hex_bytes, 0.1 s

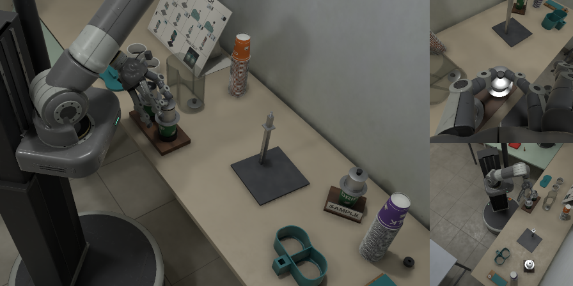R -107 1019 1158, 76 63 -17, -20 -2 -98, 14, tips 0 -21 176, 30 109 168, 0 16 178, -30 110 168. Base. Camera 1217, 4 73 69, 100 -6 0

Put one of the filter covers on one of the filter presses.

7ED80B80C800800800FF8800800800800800800800800800800800800800800800
